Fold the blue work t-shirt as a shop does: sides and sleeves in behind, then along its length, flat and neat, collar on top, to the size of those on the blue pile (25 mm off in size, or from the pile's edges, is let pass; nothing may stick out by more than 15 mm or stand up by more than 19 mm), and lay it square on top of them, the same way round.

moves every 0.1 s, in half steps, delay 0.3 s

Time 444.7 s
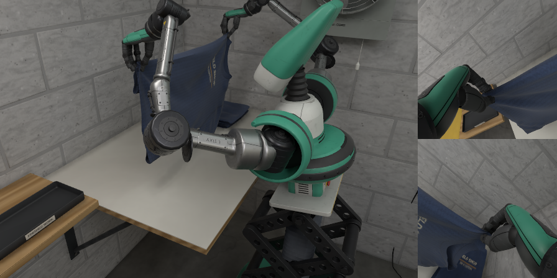C528 R521568637471595511412469535000t516537624i522551626m505551625r488547621l472585610e621577599 L447568499483598512587521454001t515465625i521449626m506449625r487453622l472452609e476587423

L502496498
R502498500
hold
hold
hold
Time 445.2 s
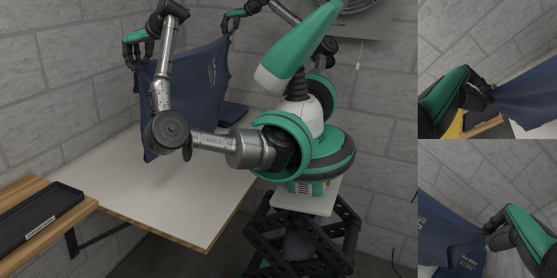C528 R521568637471595511412469535000t516537624i522551626m505551625r488547621l472585610e621577599 L448568499483598512587521454001t515465625i521449626m506449625r487453622l472452609e476587423

hold
L500500500
hold
R500498500 L498498500
R494498502 L494498502
R486496507502502502500 L488498505502500502500
R479496511502502504500 L477500509502500504500
R471494516502502506500 L467500512502500506500
R463494520504502506500 L461500514504500508500
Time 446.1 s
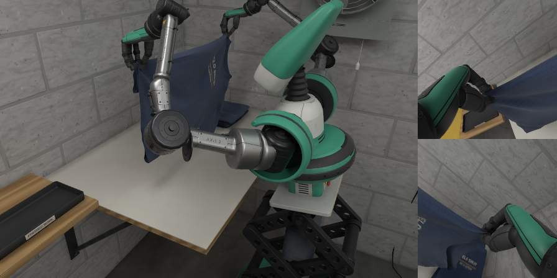C528 R520568637471595511412469536000t516537624i522551626m505551625r488547621l472585610e621577599 L447568499483598513586521455001t515465625i521449626m506449625r487453622l472452609e476587423

R457494521504502508500 L457500519505500510500
R455492523502502508500 L453500519505500510500
R455492525502502508500 L453500519505500510500
R455492525505502510500 L453500519504500508500
R455492525505502510500 L453500519504500508500
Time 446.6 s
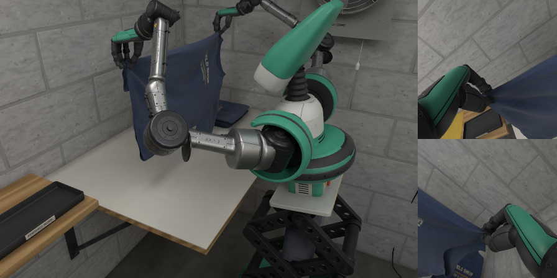C528 R510566642466593514414463536000t516537624i522552626m505551625r488547621l472585610e616572599 L437568503477596516585528455001t515465625i521449626m506449625r487453622l472452609e475589425

R455492525505504510500 L453500519507500510500
R455492523504504508500 L453500519507500510500
R455492523504502508500 L453500519505500510500e498500508
R455492525505502510500 L453500519505500510500
R457492525505502510500 L455498519505500510500
